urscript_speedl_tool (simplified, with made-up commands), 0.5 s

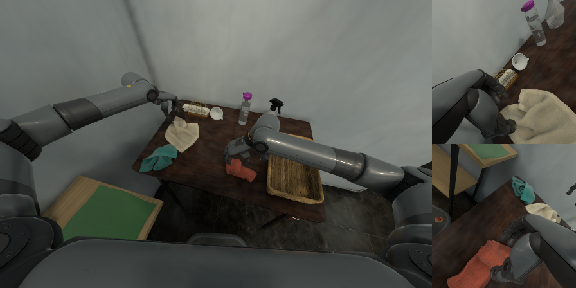R 95 549 323, 17 98 -3, -97 18 19, 52, tips 17 12 124, 27 80 125, 6 81 125, -16 81 121. L -215 478 562, 1 100 -1, -57 0 -82, 41, tips 17 -18 124, 26 -76 125, 6 -76 125, -15 -76 121. Base. Head 3 53. Camera 1357, 0 80 61, 100 0 0

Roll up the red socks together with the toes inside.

right: speedl(in_tool([-0.004, 0.050, 0.045, 0.20, 0.00, -0.06]), a=5)
right: rq_move(94)
right: set_thumb([0.000, -0.008, 0.000])
right: set_index([-0.001, 0.010, 0.000])
right: set_middle([0.000, 0.008, 0.000])
right: set_ring([0.001, 0.008, 0.000])
left: speedl(in_tool([0.000, 0.000, 0.000, 0.00, 0.00, 0.00]), a=5)
left: rq_move(144)
left: set_thumb([0.000, 0.000, 0.000])
left: set_index([0.000, 0.000, 0.000])
left: set_middle([0.000, 0.000, 0.000])
left: set_ring([0.000, 0.000, 0.000])
set_base([0.000, 0.000, 0.000])
set_head([0.00, 0.00])
